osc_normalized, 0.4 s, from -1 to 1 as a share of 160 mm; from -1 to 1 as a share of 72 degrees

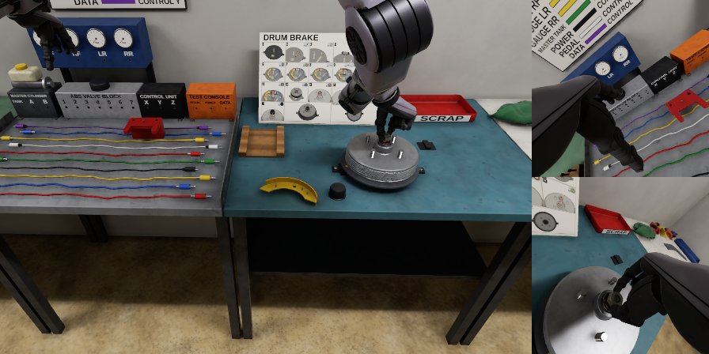R 229 -537 124, 0 0 -100, 53 -85 0, 9, tips 14 29 124, 22 62 125, 5 43 65, -12 41 57, -27 39 53. L 335 328 300, 0 0 -100, -100 0 0, 96, tips 15 12 123, 26 -105 124, 5 -106 125, -16 -106 122, -40 -102 103. Base. Camera -588 -223 635, 78 1 -63, 1 -100 -1

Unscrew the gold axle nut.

[-0.003, 0.003, -0.004, -0.001, -0.002, 0.037, 1.00, 0.000, 0.000, 0.000, 0.000, 0.000, 0.000, 0.000, 0.007, -0.009, 0.000, 0.000, 0.000, 0.000, 0.000, 0.000, 0.000, 0.000, 0.000, 0.000, 0.000, 0.000, -1.00, 0.000, 0.000, 0.000, 0.000, 0.000, 0.000, 0.000, 0.000, 0.000, 0.000, 0.000, 0.000, 0.000, 0.000, 0.000, 0.000, 0.000, 0.000]
